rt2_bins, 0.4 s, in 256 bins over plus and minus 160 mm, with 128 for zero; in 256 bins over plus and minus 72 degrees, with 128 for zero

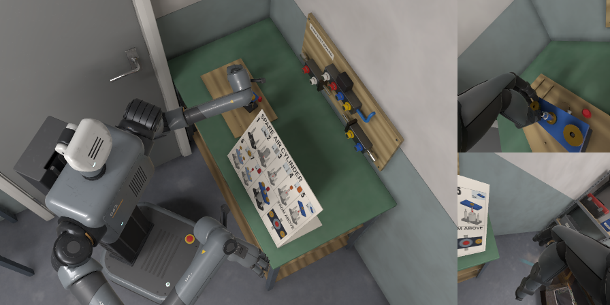R 505 2 295, 0 0 -100, 100 0 0, 96, tips 17 -13 122, 29 106 124, 6 107 125, -18 107 121. L 181 668 108, -1 0 -100, 57 -82 0, 18, tips 17 -31 123, 25 -66 124, 6 -66 124, -13 -40 65. Camera 621 -265 1745, -20 35 -91, 91 41 -4

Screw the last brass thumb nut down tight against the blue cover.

0 128 128 128 128 128 128 0 128 128 128 128 128 128 128 128 128 128 128 128 128 128 128 128 128 106 250 128 123 126 127 131 127 128 130 127 128 128 126
